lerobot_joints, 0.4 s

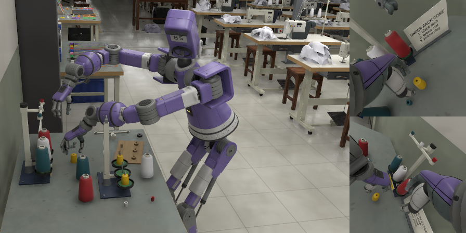R joints 124 56 -103 88 91 -47 6, 610 -250 222, 0 0 -100, 89 45 0, 42, tips 15 18 124, 23 75 126, 7 75 125, -10 40 66. L joints 99 -4 -96 58 45 -54 60, 602 -145 67, 0 0 -100, -95 32 0, 46, tips 15 -16 124, 24 -77 125, 6 -78 125, -10 -40 66. Torso joints 425. Base. Camera 1189 1596 985, -52 -77 -37, -84 53 6
{"right_j1.pos": 123.9, "right_j2.pos": 55.7, "right_j3.pos": -102.9, "right_j4.pos": 87.6, "right_j5.pos": 91.0, "right_j6.pos": -46.8, "right_j7.pos": 6.1, "right_grip.pos": 44, "right_thumb_x.pos": 15.1, "right_thumb_y.pos": 18.0, "right_thumb_z.pos": 124.5, "right_index_x.pos": 23.5, "right_index_y.pos": 75.2, "right_index_z.pos": 125.5, "right_middle_x.pos": 6.7, "right_middle_y.pos": 75.1, "right_middle_z.pos": 125.3, "right_ring_x.pos": -10.1, "right_ring_y.pos": 40.4, "right_ring_z.pos": 66.1, "left_j1.pos": 99.2, "left_j2.pos": -4.2, "left_j3.pos": -96.2, "left_j4.pos": 57.7, "left_j5.pos": 45.4, "left_j6.pos": -53.8, "left_j7.pos": 59.8, "left_grip.pos": 48, "left_thumb_x.pos": 15.2, "left_thumb_y.pos": -16.4, "left_thumb_z.pos": 123.9, "left_index_x.pos": 24.2, "left_index_y.pos": -77.2, "left_index_z.pos": 125.0, "left_middle_x.pos": 6.0, "left_middle_y.pos": -77.9, "left_middle_z.pos": 124.8, "left_ring_x.pos": -10.0, "left_ring_y.pos": -40.1, "left_ring_z.pos": 66.0, "t1.pos": 425.3, "forward.pos": 0.0, "left.pos": 0.0, "turn_left.pos": 0.0}

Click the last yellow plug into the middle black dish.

{"right_j1.pos": 124.1, "right_j2.pos": 55.7, "right_j3.pos": -102.9, "right_j4.pos": 87.6, "right_j5.pos": 91.0, "right_j6.pos": -46.9, "right_j7.pos": 6.1, "right_grip.pos": 44, "right_thumb_x.pos": 15.2, "right_thumb_y.pos": 17.8, "right_thumb_z.pos": 124.5, "right_index_x.pos": 24.0, "right_index_y.pos": 74.5, "right_index_z.pos": 125.5, "right_middle_x.pos": 6.7, "right_middle_y.pos": 75.2, "right_middle_z.pos": 125.3, "right_ring_x.pos": -10.1, "right_ring_y.pos": 40.5, "right_ring_z.pos": 65.9, "left_j1.pos": 93.2, "left_j2.pos": -8.4, "left_j3.pos": -92.7, "left_j4.pos": 50.3, "left_j5.pos": 39.8, "left_j6.pos": -51.7, "left_j7.pos": 57.4, "left_grip.pos": 36, "left_thumb_x.pos": 15.3, "left_thumb_y.pos": -21.9, "left_thumb_z.pos": 123.9, "left_index_x.pos": 24.2, "left_index_y.pos": -71.5, "left_index_z.pos": 125.0, "left_middle_x.pos": 6.0, "left_middle_y.pos": -72.3, "left_middle_z.pos": 124.8, "left_ring_x.pos": -9.8, "left_ring_y.pos": -40.1, "left_ring_z.pos": 65.6, "t1.pos": 424.4, "forward.pos": 0.1, "left.pos": 0.1, "turn_left.pos": 0.0}
